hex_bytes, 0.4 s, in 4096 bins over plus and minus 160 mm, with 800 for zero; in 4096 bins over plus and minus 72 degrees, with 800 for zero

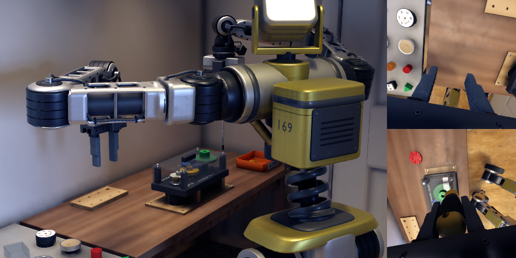R 86 319 1697, 0 100 1, 89 1 -45, 33. L -216 412 1391, 0 100 0, 60 0 80, 46. Base. Camera 600, 0 24 97, 100 0 0

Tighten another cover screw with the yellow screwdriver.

8057F48727FD80193ECAD800800800800800800942800800800
